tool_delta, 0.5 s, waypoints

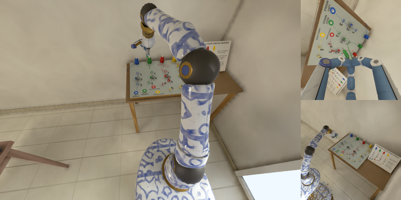R -21 336 673, -7 83 55, -8 -55 83, 0, tips 0 -6 135, 7 4 135, -6 4 136. Base. Head -6 51. Camera 1516, 0 78 62, 100 0 0

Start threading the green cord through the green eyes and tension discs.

R500500500500500500501t500507495i491495494m510493493 B536504500 E501500
